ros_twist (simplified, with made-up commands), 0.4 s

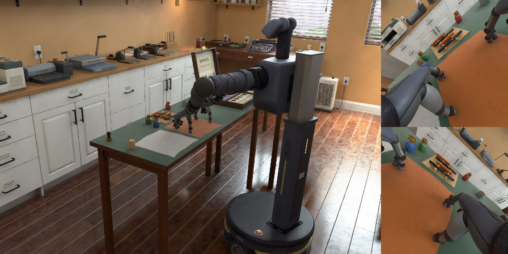R 417 207 794, 0 3 -100, 94 35 1, 79, tips 15 -1 124, 24 94 125, 6 94 125, -10 41 66, -21 39 60. L 362 399 794, 2 -2 -100, -98 -22 -1, 80, tips 15 1 124, 24 -94 125, 6 -94 125, -10 -40 66, -21 -39 60. Base. Camera -1050 1497 1510, 72 -59 -37, -62 -78 3

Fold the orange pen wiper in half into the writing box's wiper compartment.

right_twist: {linear: {x: 0.000, y: 0.000, z: 0.000}, angular: {x: 0.00, y: 0.00, z: 0.00}}
right_gripper: {position: 0.054}
right_thumb: {thumb_x: 0.000, thumb_y: 0.032, thumb_z: 0.000}
right_index: {index_x: 0.000, index_y: -0.038, index_z: 0.000}
right_middle: {middle_x: 0.002, middle_y: -0.023, middle_z: 0.001}
right_ring: {ring_x: 0.000, ring_y: 0.000, ring_z: 0.000}
right_little: {little_x: 0.000, little_y: 0.000, little_z: 0.000}
left_twist: {linear: {x: 0.000, y: 0.000, z: 0.000}, angular: {x: 0.00, y: 0.00, z: 0.00}}
left_gripper: {position: 0.055}
left_thumb: {thumb_x: 0.000, thumb_y: -0.035, thumb_z: 0.000}
left_index: {index_x: 0.000, index_y: 0.038, index_z: 0.000}
left_middle: {middle_x: 0.000, middle_y: 0.019, middle_z: 0.000}
left_ring: {ring_x: 0.000, ring_y: 0.000, ring_z: 0.000}
left_little: {little_x: 0.000, little_y: 0.000, little_z: 0.000}
cmd_vel: {linear: {x: 0.000, y: 0.000}, angular: {z: 0.000}}
